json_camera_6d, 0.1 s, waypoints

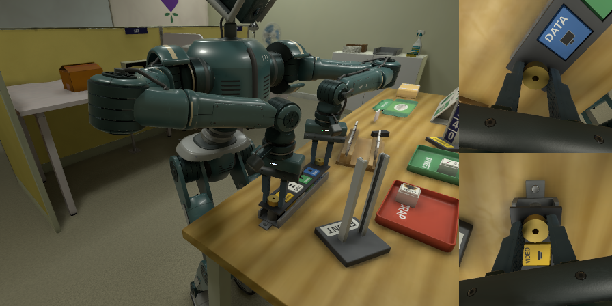R 105 109 616, 0 89 45, -88 -21 43, 28. L 275 22 791, 0 89 45, -95 -14 27, 28. Base. Camera 1266, 0 -89 -45
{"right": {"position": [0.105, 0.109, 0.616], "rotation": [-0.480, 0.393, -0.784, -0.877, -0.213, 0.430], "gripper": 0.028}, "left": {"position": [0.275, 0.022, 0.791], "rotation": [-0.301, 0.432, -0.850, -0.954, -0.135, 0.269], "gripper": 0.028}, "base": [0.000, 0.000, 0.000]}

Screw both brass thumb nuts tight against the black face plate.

{"right": {"position": [0.105, 0.109, 0.617], "rotation": [-0.496, 0.389, -0.776, -0.868, -0.220, 0.445], "gripper": 0.000}, "left": {"position": [0.275, 0.022, 0.791], "rotation": [-0.322, 0.427, -0.845, -0.947, -0.152, 0.284], "gripper": 0.000}, "base": [0.000, 0.000, 0.000]}
